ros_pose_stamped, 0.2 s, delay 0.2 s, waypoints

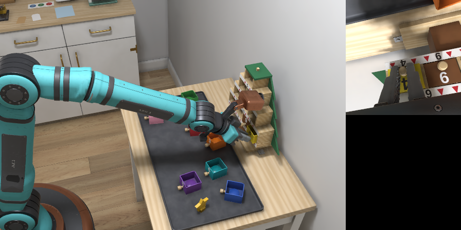R 899 -2 101, 76 7 -64, -10 99 -1, 12. Camera 487 -849 1050, 13 72 -68, 98 -18 -1
pose: {position: {x: 0.8995, y: -0.0022, z: 0.1015}, orientation: {x: -0.047, y: 0.905, z: 0.018, w: 0.423}}
gripper: {position: 0.0123}

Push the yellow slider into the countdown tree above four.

pose: {position: {x: 0.9142, y: -0.0014, z: 0.1022}, orientation: {x: -0.044, y: 0.886, z: 0.018, w: 0.461}}
gripper: {position: 0.0201}
